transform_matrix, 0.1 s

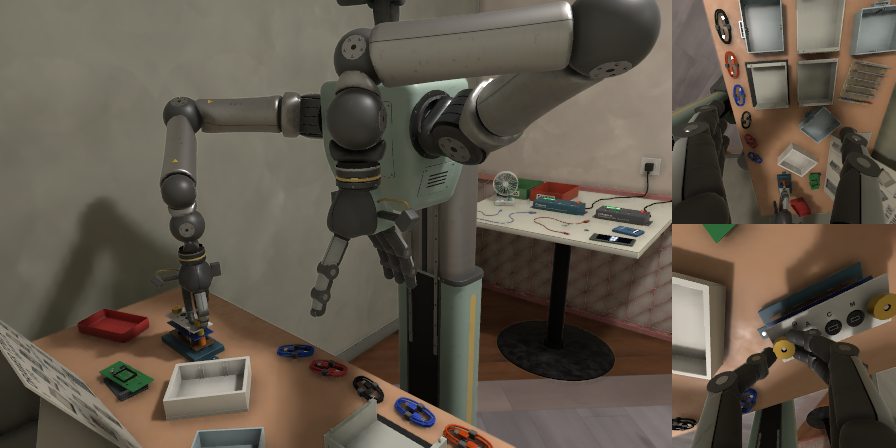R 456 -227 95, -1 0 -100, -22 -98 1, 16, tips 0 -17 145, 23 12 145, 0 17 147, -23 88 141. L 414 323 349, 1 1 -100, 100 0 1, 126, tips 0 76 145, 23 -74 147, 0 -74 147, -23 -74 147. Base. Camera 812 806 645, -57 -77 -30, -79 61 -5
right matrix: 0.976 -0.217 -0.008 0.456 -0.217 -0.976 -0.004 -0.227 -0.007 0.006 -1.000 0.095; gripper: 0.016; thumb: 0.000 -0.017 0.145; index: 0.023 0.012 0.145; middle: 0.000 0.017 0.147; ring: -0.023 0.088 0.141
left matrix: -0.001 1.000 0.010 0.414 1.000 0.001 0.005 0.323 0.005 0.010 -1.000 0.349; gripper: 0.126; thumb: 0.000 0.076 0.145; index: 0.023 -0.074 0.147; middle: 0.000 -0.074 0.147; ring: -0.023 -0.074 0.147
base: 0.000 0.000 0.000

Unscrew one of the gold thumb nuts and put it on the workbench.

right matrix: 0.987 0.162 -0.008 0.458 0.162 -0.987 -0.002 -0.230 -0.008 0.000 -1.000 0.095; gripper: 0.001; thumb: 0.000 -0.008 0.141; index: 0.023 0.009 0.144; middle: 0.000 0.007 0.143; ring: -0.023 0.089 0.141
